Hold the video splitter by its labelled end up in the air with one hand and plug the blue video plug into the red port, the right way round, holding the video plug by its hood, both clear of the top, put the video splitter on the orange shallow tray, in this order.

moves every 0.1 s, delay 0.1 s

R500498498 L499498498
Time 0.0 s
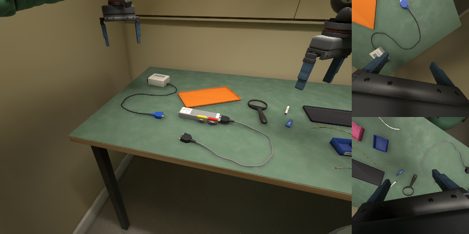C535 R598555372500600500408500461110e669491267 L447541440500600500408500461110e394505326

R496499500500499499500 L499500498500499499500
R491502502499498498497 L499502497499497499493
R482507505497496497500 L498506495498495497500
R474511508495493495500 L497510493496492495494
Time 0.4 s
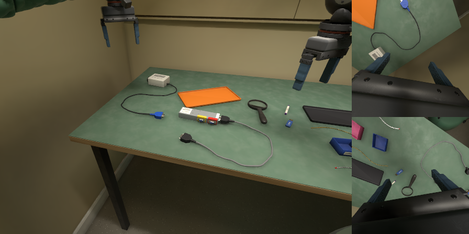C535 R595556373502600499409501459107e669491270 L446542440501600499409500458103e394506326

R469513510494492494500e493509559 L496513493496490495500
R470513510494492494500e492512559 L496513493496490495500
R472512509495493495500e488507554 L498511493496491495500
R473511508496493495495e484502550 L498509492496492495493
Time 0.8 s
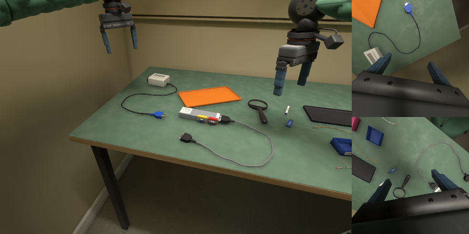C535 R584561377510599491414504449107e666492288 L445548437509599494416504446097e390509325

R474509507496493495500e483502548 L497509492496492495500
R474510508495493495500e474490545 L496510493496491495500
R474510509495494495497e461467537 L497510494496492495493
R471512509495493495500e446451535 L498511493496491495500
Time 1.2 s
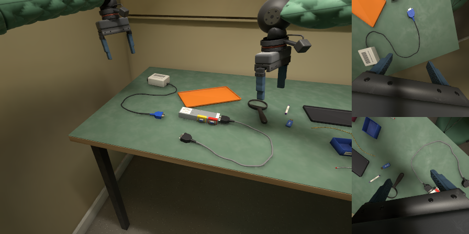C535 R573566381519597486420507440099e658490306 L444552435516598489423506436083e385513325

R467512510495492494500e442459542 L496512492496490494500
R464514512494491494497e442473549 L496514491495489494494
R462516514493490494500 L497516492495488494500
R461518515493489493497 L498515492494487493493
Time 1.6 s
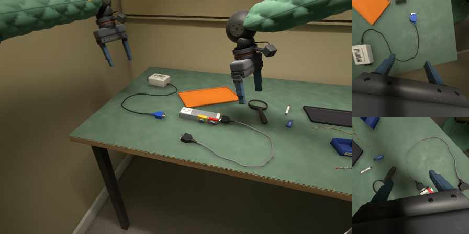C535 R560572386530593480428508431096e638474320 L444559433526596486434507425077e381518324

R458518516493489492500 L496514492495488493500
R454518516492488491500 L497513492495489493500
R454518516492488491500 L497509494497491495500
R455518516492488492495e438519554 L498506495498494497500
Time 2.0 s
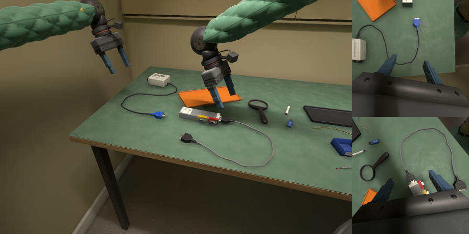C535 R542581393545586476442507419093e611469340 L443565430537592485448507415070e374524321

R457518516492489492500e448533554 L499502497499497499500
R458518517492489492497e456545554
R459517516493489492500e460549550
R464514514494491493500e463544541
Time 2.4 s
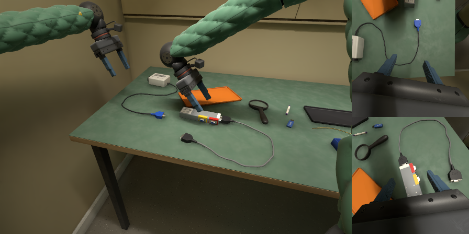C535 R524589400559577474456503410085e590478359 L443567429539591485452506413070e372525320

R472510510495493495500e467533530
R481506506497495497500e476525521 L499497497
R491502502499497498500e487518513
hold
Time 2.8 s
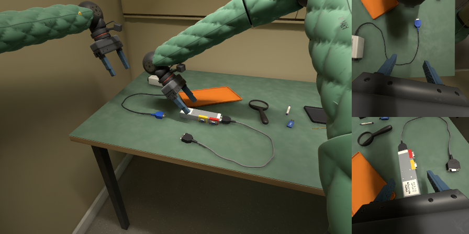C535 R514593404566571475465500406085e580491371 L443567429539591485452506413070e372525320

R500499499500500500500
R500498499
hold
hold
hold
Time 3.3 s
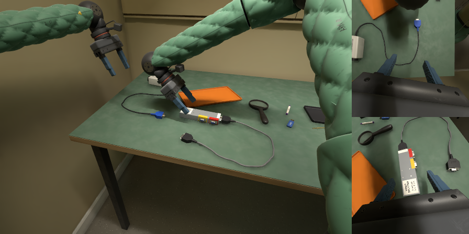C535 R514593405566571475465500406085e579492372 L443566429539591485452506413070e372525320

R500497498 L500497497
R500496498
hold
hold
L499499499
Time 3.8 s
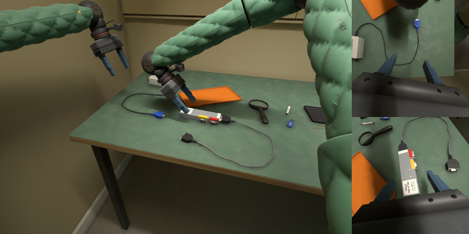C535 R514593404566571476465500406085e580492372 L443566429539591485451506413070e372525320

R499499499
R500502500
R501506501500500500492
R502511502
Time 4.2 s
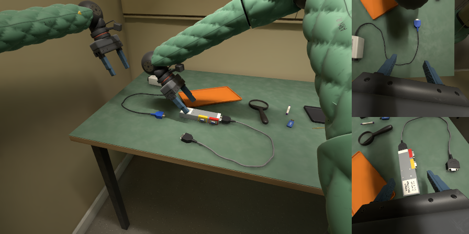C535 R514593405566571476465500406085e579492372 L443566429539591485452506413070e372525320

R503516503500500500481
R502518502
R500517500
R499512499
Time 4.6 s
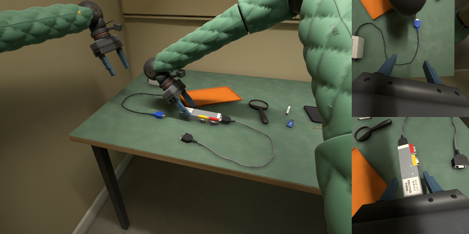C535 R515600406566571475465500406066e579496374 L443566429539591485452506413070e372525320

R500506499501500500460e494513508
R500502498501500500460
R500499498500500500460
R500499498500500500490
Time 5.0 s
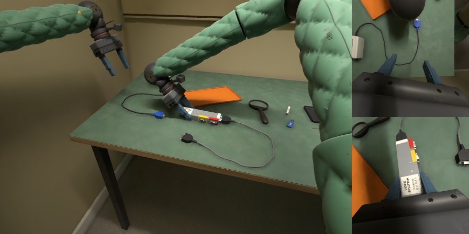C535 R515604406566571476465500406050e578498375 L443566429539591485452506413070e372525320

R500499498500500500490
R500499498500500500490
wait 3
R500495499
R501490500500501500500
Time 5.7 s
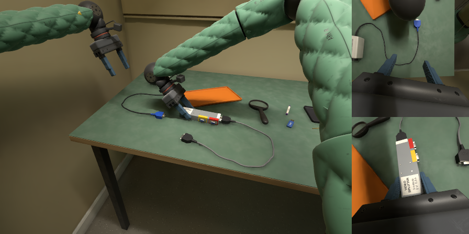C535 R515604406566571475465500406050e578498375 L443566429539591485452506413070e372525320

R502483503500503500500
R503477507500506499500 L500498498
R505473514500510499500 L504501496500499499500
R507472521500513499500 L509505493499498498500
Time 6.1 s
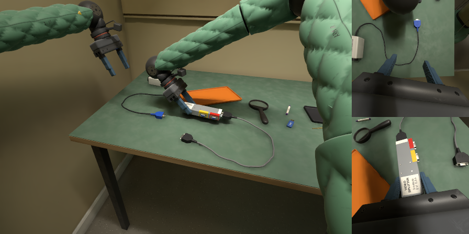C535 R516597409564571472460500408050e580496374 L443566429539591485452506413070e372525320

R509476526500516499500 L517512488498497498500
R510478529500518499500 L525517484498496497500
R510480530500519500500 L531521481497494497500e499516503
R510480530500518500500 L535524478497493496500e498515502
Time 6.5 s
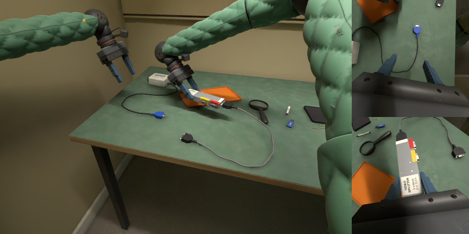C535 R520588420556571457439500421050e582496373 L451572424543589485456506410070e369528319

R510481528500517499500 L538526476497492496500
R508483523500515499500 L538527476497492495500
R505488516500510499500 L537525477497493495500
R503491510500506500500 L537526477497493495500
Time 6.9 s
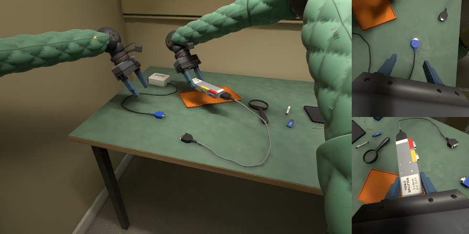C535 R524581431544571445422500437050e582497374 L467584415549586486467503406070e366532318

R501494504500503500500 L534523479497493496500
L529519482497494497500e506513506
L522514486498496498500e506512506
R500498499 L513508491499498498500e505510505
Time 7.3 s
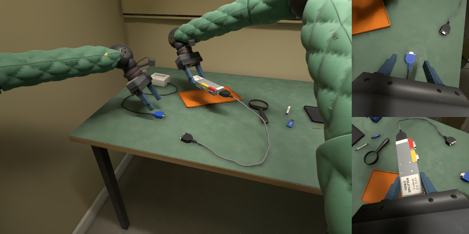C535 R524580433542571443420500440050e582498374 L480593407555583487476501403070e366537319

L506503495e504509504
Le504509504
hold
L499498498500499500500
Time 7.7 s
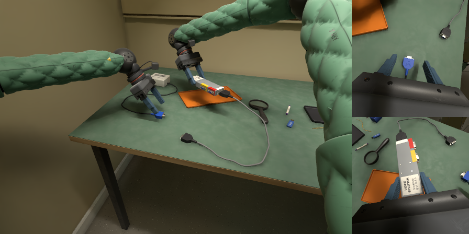C535 R524580433542571443420500440050e582498374 L483595406556582487477500403070e366539320

hold
L499498499500500500500
hold
L500499499
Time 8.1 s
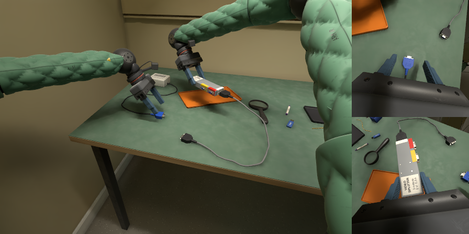C535 R524581434542571444420500440050e582498374 L482595406556582487477500403070e366539319

L500501499
L500504499500500500490
L499508499
L499513499500499500481
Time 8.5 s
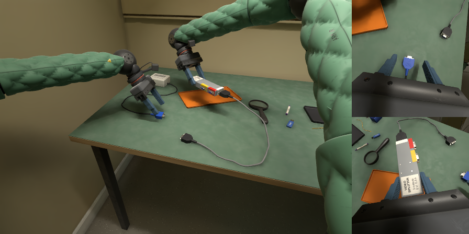C535 R524581434542571444420500440050e582498374 L483597406556582487477500403060e366539320

L500515499
L500514500
L500510500
L500505499501500500460
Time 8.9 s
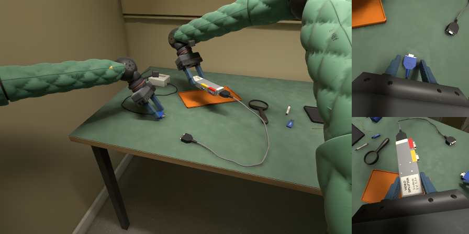C535 R524581434542571444420500440050e582498374 L483603406556582487478500402050e366543320

L500501498501500500460
L499499499500500500466
hold
L500499499
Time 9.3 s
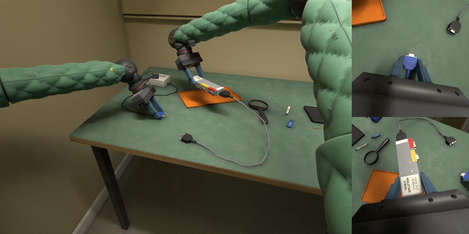C535 R524581434542571444420500440050e582498374 L483604406556582487478500402033e366544320

hold
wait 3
L501495498500499500500
L502491498500498500500
L506484498501496500500
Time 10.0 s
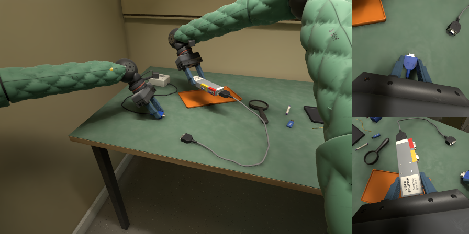C535 R524581434542571443420500440050e582498374 L483604406556582487479500402033e366544320

L510480498501494500500e506488502
L516477497500490500500
L520478496500487500500
L524481495500484500500
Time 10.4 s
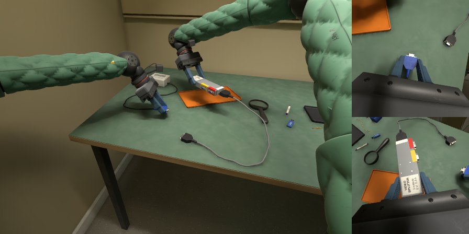C535 R524580433542571444420500440050e582498374 L488596405557582494489500401033e367537320

L526483496501483500500
L528485496500482499500
L527485495500482499500
L528485495500481500500
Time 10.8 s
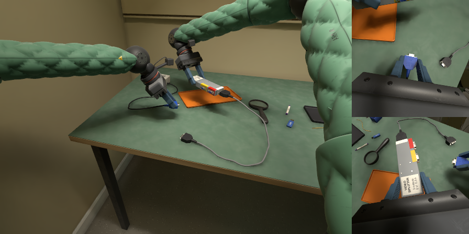C535 R524580434542571444420500440050e582498374 L499590404557582508514500401033e371525320

L527484495501482500500
L527484495501482500500e532458501
L527484495500482500500
L526485496500483500500
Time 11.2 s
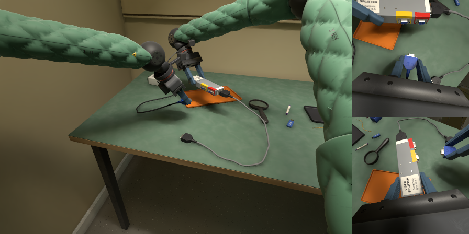C535 R524580434542571443420500440050e582498374 L510584403553582523539500408033e380507319

L525487497500484500500
L523489500501487500500
L521492503501491500500
L518494506500495500500
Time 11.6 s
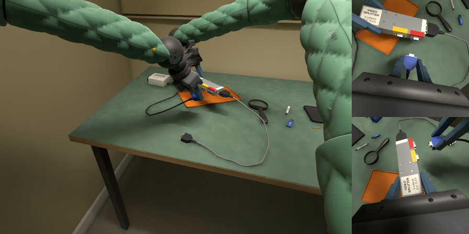C535 R524580434542571444420500440050e581498374 L521580403547582533557500418033e396488316

L514496507500497500500
L509497505
R499497498 L506498502
hold
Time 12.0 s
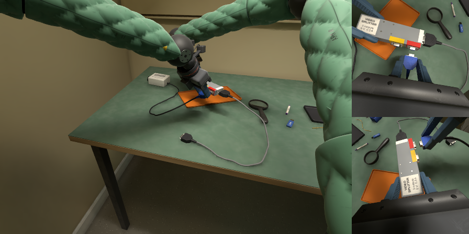C535 R524580434542571443420500440050e581498374 L526579405546582535560500420033e405485317

hold
hold
L500498499
hold
hold
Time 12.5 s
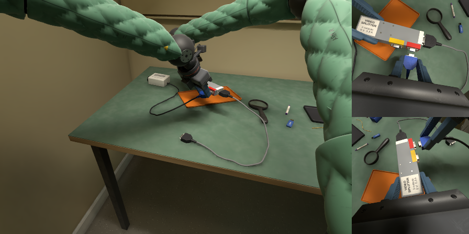C535 R524580434542571444420500440050e581498374 L526579406546582535560500420033e405486318

hold
L501498500500501500500
L503498501
L504499502
L504499502
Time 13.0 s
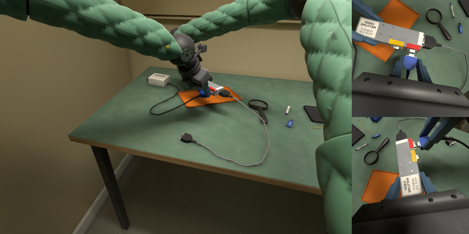C535 R524580434542571444420500440050e581498374 L527579406546582534560500420033e405487318

R499498498499502499500 L503498501
R498497497499503499500 L502498501
R497497496499504500500 L502498501501499499500
R497497495499506500500 L503498502502499499500
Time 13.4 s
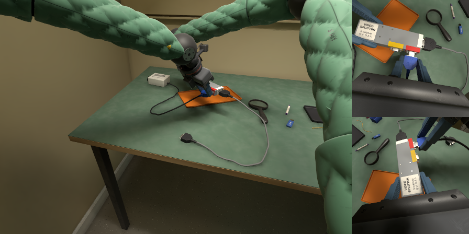C535 R524580434542571443420500440050e581498374 L528579407546582534559500420033e407487319

R496498494499507500500 L504498503502499499500
R496498494499507500500 L505498504
R495498494498508501500 L504498505
R495498493498509501500 L504498505502499498500
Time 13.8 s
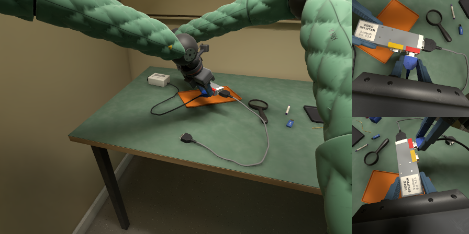C535 R524580433542571443419500441050e581498374 L529579408546582535560500420033e407487319

hold
R496498493499509500500 L503498504
hold
R495498493498508500500
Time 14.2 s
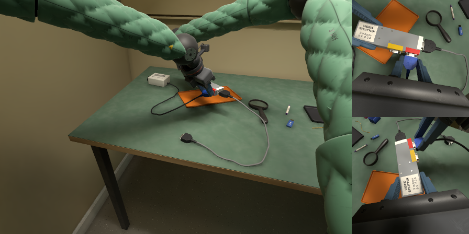C535 R524580433541571443418500442050e581498374 L529579408546582534560500420033e408488320

R496498495498505500500 L501498503502499499500
R497497497499502500500 L501498501501500499500
R499497498499500500500 L500498499501500500500
R500498498500498500500 L499498498
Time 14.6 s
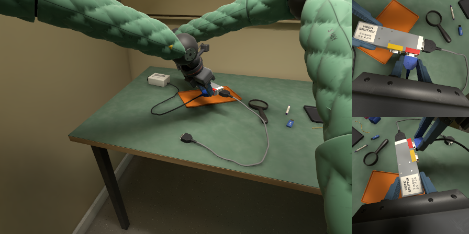C535 R524580433541571443419500442050e581498374 L529579408546582535560500420033e407488320

R501498499 L499498498500501500500
R501498500500499500500 L498498498
L498498498500500500500
R500498499 L499498498
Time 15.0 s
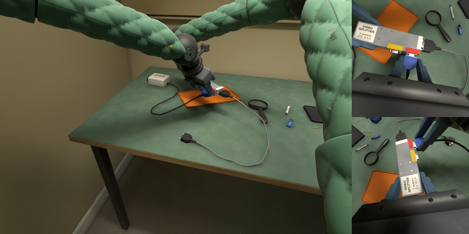C535 R524580434542571443419500441050e581498374 L529579408547582534559500419033e407488320

hold
hold
hold
R500498499
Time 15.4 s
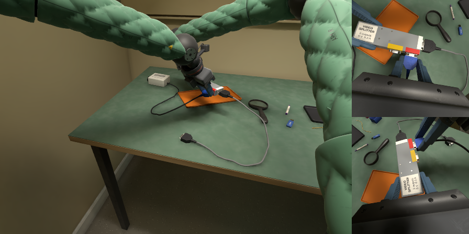C535 R524580433542571443420499441050e581498374 L529579408546582535560500420033e407488320

L499498498500500500523
hold
hold
hold
L499497499
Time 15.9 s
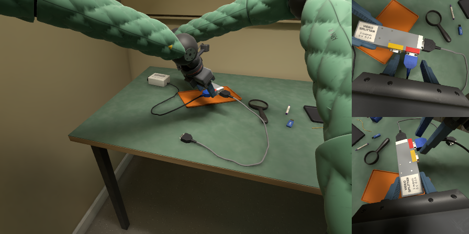C535 R524580434542571444420500440050e581498374 L529579408546582535560500420056e407488319

L497492497
L493485494
L488473490e487497494
L484462487e482493489
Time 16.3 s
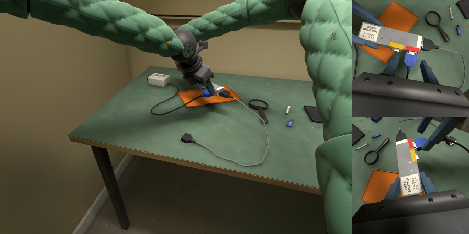C535 R524580433542571444420500440050e581498374 L527576406546582535560500420056e406486318

L482456485e478492487
L482458484e478495488
L486468488e484499492
L490480492e490503498
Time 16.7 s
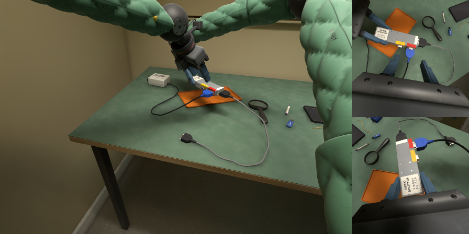C535 R524580434542571444420500440050e581498374 L520559401546581535560501420056e397479311

R500499501499499499500 L496490496
R501501503499496499500
R501503506499492500500
R502505509500488500500
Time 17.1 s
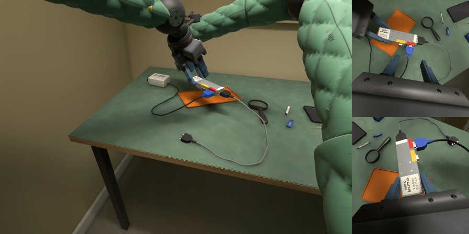C535 R524581435545570445422500437050e580499375 L519556400546582535560500420056e395478308

R502507513500485499500e485515509
R503509515499483499500e486520511
R503510516499482499500e488520510 L499498499
R503511516499481500500e489519510
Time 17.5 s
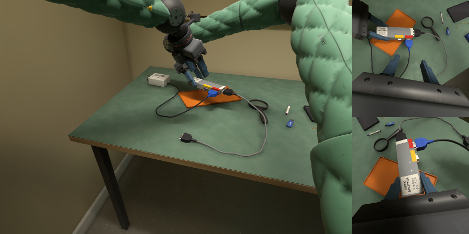C535 R525585441555570456438499421050e577501377 L519556400546582535560500420056e395478308

R502510515500482500500e490517509
R502510516500481499500e489517509 L500498498
R502510516500482499500e490516508
R502510516499482499500e490516508
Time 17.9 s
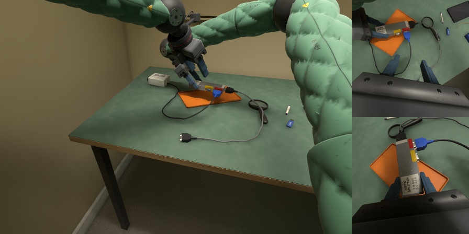C535 R526591448565570472461499408050e576506379 L519556400546582535560500420056e395478308

R502511513499485499500
R501512510500488499500
R500511506500493500500
R500511503500496500500
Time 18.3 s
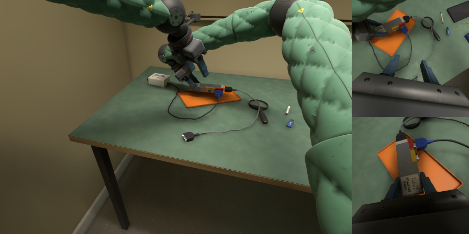C535 R527596454570570485480499402050e575509380 L519556400546582535560500420056e395478308

R500511500
R500510499
R500506499
R500503499
